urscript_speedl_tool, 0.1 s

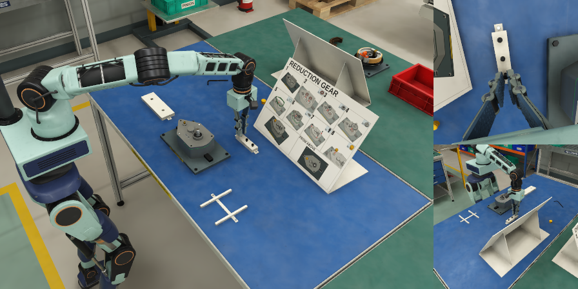R 82 1009 1196, 1 100 0, -74 1 -67, 9. Base. Camera 1057, -1 67 74, 100 1 0

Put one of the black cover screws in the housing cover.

speedl(in_tool([0.046, 0.098, -0.125, -0.03, -0.02, -0.05]), a=5)
rq_move(254)
set_base([0.000, 0.000, 0.00])
